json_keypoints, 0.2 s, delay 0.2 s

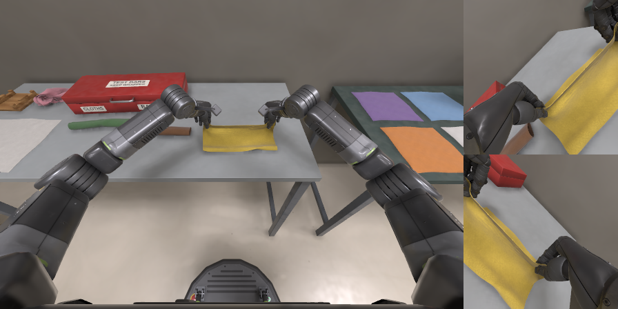R 615 -144 941, 11 3 -99, 96 26 12, 0, tips 13 42 125, 18 52 126, 4 51 126, -13 47 122, -27 49 110. L 615 98 941, 11 -4 -99, -96 26 -11, 0, tips 16 -44 125, 18 -54 127, 4 -49 127, -12 -47 122, -28 -49 109. Base. Head 0 49. Camera 85 0 1396, 64 0 -77, 0 -100 0
{"right": {"points": [601.8, -147.9, 1060.5, 605.4, -146.5, 940.2, 624.6, -141.2, 942.5], "thumb": [12.7, 41.6, 125.0], "index": [18.2, 52.4, 126.1], "middle": [4.4, 51.0, 126.5], "ring": [-12.7, 46.5, 121.8], "little": [-27.2, 49.3, 109.5]}, "left": {"points": [602.3, 102.8, 1060.0, 605.3, 101.0, 939.6, 624.5, 95.8, 941.8], "thumb": [16.1, -43.8, 125.5], "index": [18.3, -54.3, 126.6], "middle": [3.9, -49.5, 126.7], "ring": [-12.4, -47.2, 121.8], "little": [-27.9, -49.1, 109.4]}, "base": [0.0, 0.0, 0.000], "head": [0.000, 0.849]}

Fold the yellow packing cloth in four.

{"right": {"points": [641.5, -148.9, 1035.7, 631.3, -152.0, 915.8, 650.6, -146.8, 915.7], "thumb": [17.3, 66.9, 114.5], "index": [19.5, 37.3, 120.5], "middle": [4.9, 42.6, 122.1], "little": [-27.0, 49.3, 109.5]}, "left": {"points": [641.1, 95.7, 1034.4, 630.2, 98.4, 914.6, 649.5, 93.2, 914.3], "thumb": [17.5, -69.4, 114.1], "index": [19.6, -35.2, 118.9], "middle": [4.9, -40.4, 121.8], "ring": [-12.4, -47.4, 121.1], "little": [-27.2, -49.7, 109.4]}, "base": [0.1, -0.1, 0.000]}
